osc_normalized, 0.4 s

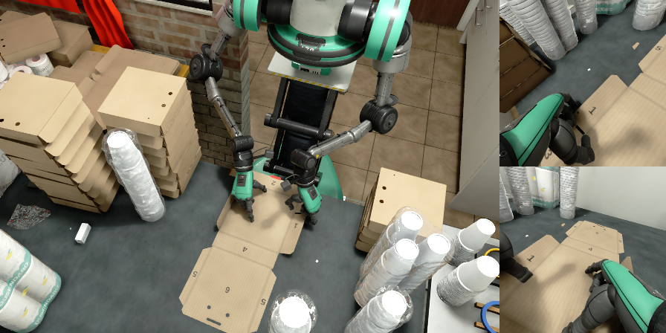R 462 -31 11, 1 42 -91, 100 -1 1, 76, tips 17 -16 121, 15 106 123, 7 44 74, -10 40 66, -22 39 59. L 457 104 21, 15 -35 -92, -35 -89 28, 27, tips 16 -20 107, 16 -78 109, 6 -45 74, -10 -40 66, -22 -39 60. Base. Camera 1053 183 1192, -51 -21 -83, -35 94 -2

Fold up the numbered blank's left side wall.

[0.000, 0.000, 0.000, 0.000, 0.000, 0.000, -0.28, 0.002, 0.006, 0.006, 0.000, 0.000, 0.000, 0.000, 0.000, 0.000, 0.000, 0.000, 0.000, 0.000, 0.000, 0.000, -0.003, -0.160, 0.120, -0.251, 0.009, 0.002, 0.55, 0.000, 0.000, 0.000, 0.005, 0.015, -0.013, 0.000, 0.006, -0.001, 0.000, 0.000, 0.000, 0.000, 0.000, 0.000, 0.000, -0.001, -0.002]
